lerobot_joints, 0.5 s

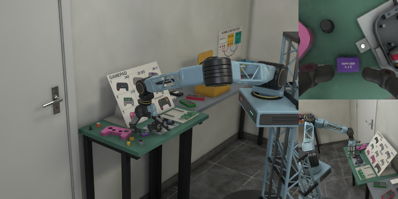R joints -51 75 -72 110 75 60 111, 689 -24 826, 2 -18 -98, -95 -30 3, 41, tips 0 -33 158, 30 124 157, 0 31 160, -30 125 157. Torso joints 504. Camera 719 1862 1683, -3 -94 -34, -100 3 1
{"j1.pos": -51.0, "j2.pos": 75.1, "j3.pos": -72.3, "j4.pos": 109.5, "j5.pos": 75.4, "j6.pos": 59.8, "j7.pos": 110.6, "grip.pos": 27, "thumb_x.pos": 0.0, "thumb_y.pos": -33.2, "thumb_z.pos": 157.8, "index_x.pos": 30.3, "index_y.pos": 124.4, "index_z.pos": 156.9, "middle_x.pos": 0.0, "middle_y.pos": 31.4, "middle_z.pos": 160.0, "ring_x.pos": -30.3, "ring_y.pos": 124.7, "ring_z.pos": 157.0, "t1.pos": 504.1}

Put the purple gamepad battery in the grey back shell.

{"j1.pos": -50.2, "j2.pos": 76.1, "j3.pos": -71.2, "j4.pos": 109.4, "j5.pos": 77.2, "j6.pos": 59.4, "j7.pos": 109.6, "grip.pos": 28, "thumb_x.pos": 0.0, "thumb_y.pos": -33.8, "thumb_z.pos": 158.5, "index_x.pos": 30.3, "index_y.pos": 124.7, "index_z.pos": 156.7, "middle_x.pos": 0.0, "middle_y.pos": 30.6, "middle_z.pos": 159.9, "ring_x.pos": -30.3, "ring_y.pos": 125.0, "ring_z.pos": 156.8, "t1.pos": 504.0}
